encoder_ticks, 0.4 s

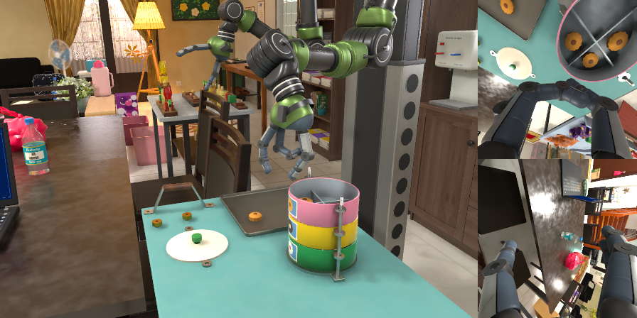R joints 12 -13 135 0 -109 0, 475 -305 1146, 79 -17 -59, 58 -12 80, 126, tips 0 -75 146, 12 74 147, -12 74 147. L joints 9 22 75 -37 -95 -83, 608 364 1004, 15 -2 -99, -29 96 -6, 10, tips 0 21 146, 12 22 98, -12 -32 147. Torso joints 816. Base. Camera 1094 987 1288, -49 -81 -31, -85 53 -3
2186,1904,3586,2048,809,2048,126,0,-75,146,12,74,147,-12,74,147,2148,2297,2907,1622,970,1105,10,0,21,146,12,22,98,-12,-32,147,816,0,0,2048

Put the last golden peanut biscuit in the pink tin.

2186,1904,3586,2048,809,2048,126,0,-75,146,12,74,147,-12,74,147,2081,2287,2877,1636,1036,966,9,0,21,146,12,22,98,-12,-32,146,816,0,0,2048
